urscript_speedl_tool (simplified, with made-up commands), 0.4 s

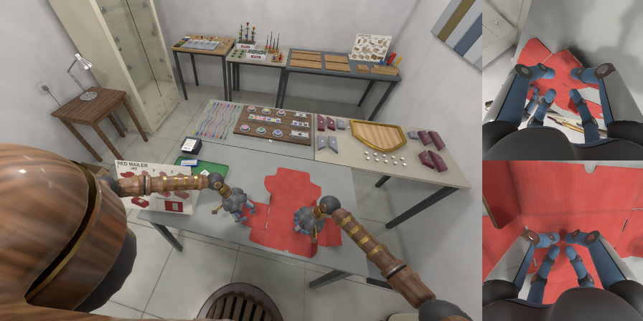R 314 993 368, -20 98 4, -51 -14 85, 22, tips 0 -22 180, 20 0 179, 0 20 178, -21 -1 180. L 24 940 429, 50 86 -13, -83 52 20, 50, tips 0 35 179, 34 0 179, 0 -34 179, -35 0 179. Base. Camera 1029, 0 77 64, 100 0 0

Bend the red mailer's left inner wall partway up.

right: speedl(in_tool([-0.040, 0.026, 0.055, 0.00, 0.00, 0.01]), a=5)
right: rq_move(228)
right: set_thumb([0.000, 0.000, 0.000])
right: set_index([0.000, 0.000, 0.000])
right: set_middle([0.000, 0.000, 0.000])
right: set_ring([0.000, 0.000, 0.000])
left: speedl(in_tool([-0.078, 0.053, -0.016, 0.00, 0.01, 0.03]), a=5)
left: rq_move(190)
left: set_thumb([0.000, 0.000, 0.000])
left: set_index([0.000, 0.000, 0.000])
left: set_middle([0.000, 0.000, 0.000])
left: set_ring([0.000, 0.000, 0.000])
set_base([0.000, 0.000, -0.002])
